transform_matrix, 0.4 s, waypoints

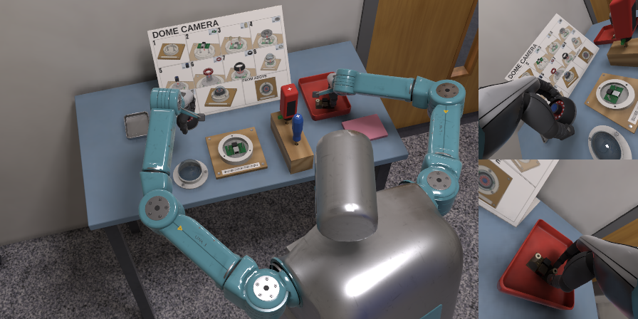R 623 -368 24, 0 0 -100, 84 -54 0, 7, tips 15 31 124, 16 62 125, 6 43 74. L 678 117 193, 0 0 -100, -78 62 0, 55, tips 15 -11 124, 24 -82 125, 6 -81 125. Base. Camera -343 524 1487, 51 -28 -81, -53 -85 -4
right matrix: 0.543 0.840 0.002 0.623 0.840 -0.543 -0.002 -0.368 0.000 0.003 -1.000 0.024; gripper: 0.007; thumb: 0.015 0.031 0.124; index: 0.016 0.062 0.125; middle: 0.006 0.043 0.074
left matrix: -0.622 -0.783 0.005 0.678 -0.783 0.622 0.003 0.117 -0.005 -0.002 -1.000 0.193; gripper: 0.055; thumb: 0.015 -0.011 0.124; index: 0.024 -0.082 0.125; middle: 0.006 -0.081 0.125
base: 0.000 0.000 0.000

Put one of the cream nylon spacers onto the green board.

right gripper: 0.006; thumb: 0.015 0.033 0.125; index: 0.015 0.061 0.126; middle: 0.006 0.043 0.075
left gripper: 0.041; thumb: 0.015 -0.027 0.122; index: 0.023 -0.076 0.125; middle: 0.006 -0.072 0.123
